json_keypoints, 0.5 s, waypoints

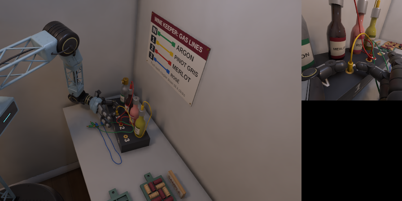R 590 455 93, 94 -32 -14, -31 -95 6, 22, tips 0 -26 158, 30 104 172, 0 20 160, -30 104 172. Base. Camera 677 -432 942, 10 76 -64, 99 -3 12
{"arm": {"points": [477.7, 493.0, 109.8, 596.7, 474.5, 91.6, 583.5, 434.6, 94.3], "thumb": [0.0, -25.9, 157.7], "index": [30.3, 104.2, 171.6], "middle": [0.0, 19.5, 159.9], "ring": [-30.3, 104.1, 171.7]}, "base": [0.0, 0.0, 0.000]}

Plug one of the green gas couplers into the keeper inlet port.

{"arm": {"points": [472.3, 492.8, 123.5, 593.2, 479.9, 105.0, 576.3, 429.0, 108.4], "thumb": [0.0, -31.2, 157.5], "index": [30.3, 124.8, 156.8], "middle": [0.0, 28.7, 159.9], "ring": [-30.3, 124.8, 157.0]}, "base": [0.2, 0.0, 0.000]}
